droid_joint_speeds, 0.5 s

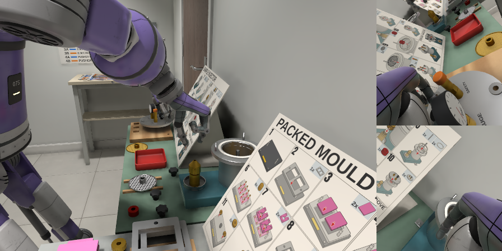R joints 109 30 -114 111 41 -55 81, 486 -19 150, 2 -1 -100, 93 37 2, 13, tips 15 27 124, 15 67 126, 6 43 73, -10 40 66. L joints 44 86 -64 90 139 -35 -97, 364 417 55, 11 2 -99, -51 86 -4, 5, tips 16 -33 107, 19 -62 109, 6 -44 63, -13 -55 121. Torso joints 491. Base. Camera 474 -617 423, 0 93 -37, 100 0 0

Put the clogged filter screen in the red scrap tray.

[0.10, -0.21, -0.04, -0.91, 0.96, 0.58, -1.23, 0.86, 0.000, 0.000, 0.000, 0.000, 0.000, 0.000, 0.000, 0.000, 0.000, 0.000, 0.000, 0.000, 0.00, 0.01, 0.00, 0.01, 0.00, 0.00, 0.00, 1.00, 0.000, 0.000, 0.000, 0.000, 0.000, 0.000, 0.000, 0.000, 0.000, 0.000, 0.000, 0.000, -0.001, 0.000, 0.000, 0.000]
